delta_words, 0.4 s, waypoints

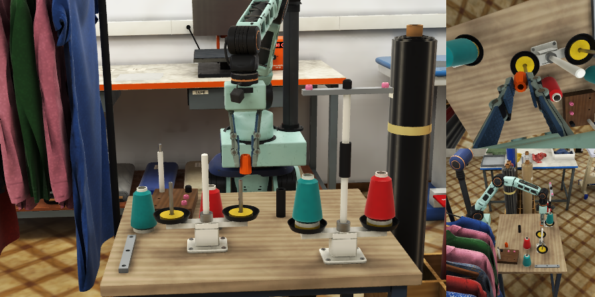R 45 426 1499, 0 100 0, -100 0 -2, 26. Base. Camera 656, -1 26 97, 100 2 0

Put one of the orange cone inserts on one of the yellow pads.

R left 13 down 20 away 3 tipaway 0 close 9 B500500500
